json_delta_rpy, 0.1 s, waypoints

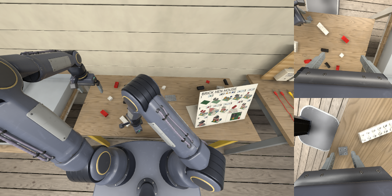R 299 83 42, 0 0 -100, 88 47 0, 50. L 436 345 307, 0 0 -100, 0 100 0, 110. Base. Camera 43 4 835, 55 1 -83, 2 -100 0

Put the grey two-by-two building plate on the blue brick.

{"right": {"position": {"x": 0.2, "y": 0.0, "z": -24.1}, "rotation": {"roll": 0.1, "pitch": -0.1, "yaw": 0.3}}, "left": {"position": {"x": 0.0, "y": -0.7, "z": 0.3}, "rotation": {"roll": 0.1, "pitch": 0.0, "yaw": 0.0}}, "base": {"forward": -0.3, "left": 0.5, "turn_left": 0.0}}
